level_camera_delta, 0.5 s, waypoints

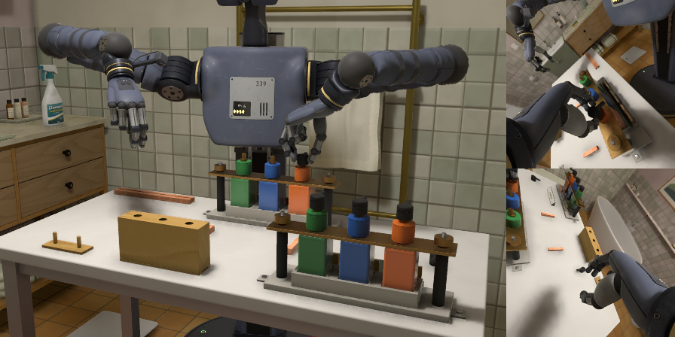R -259 234 1230, 0 100 0, 39 0 -92, 39, tips 15 20 124, 24 73 125, 6 74 126, -10 41 66, -22 39 60. L 109 265 1201, -4 100 2, 89 5 -45, 22, tips 14 -29 124, 23 -68 125, 5 -64 125, -11 -43 56, -22 -42 51. Base. Camera 1277, 0 24 97, 100 0 0

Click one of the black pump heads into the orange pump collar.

R500500500500500500501t499499500i500500500m500500500r500500500l500500499 L500500500500500500516t501509500i501495500m501491500r501502509l501502506 B500500500
